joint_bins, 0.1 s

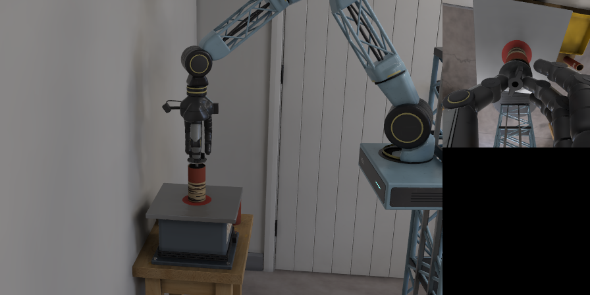R joints 21 27 27 103 -16 53 105, 698 2 337, 0 0 -100, -4 -100 0, 19, tips 0 -24 176, 30 35 178, 0 18 178, -30 35 178. Torso joints 494. Camera 627 1778 952, 0 -95 -32, -100 0 1

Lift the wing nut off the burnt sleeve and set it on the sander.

123 123 128 134 130 126 137 6 128 128 128 128 128 128 128 128 128 128 128 128 128
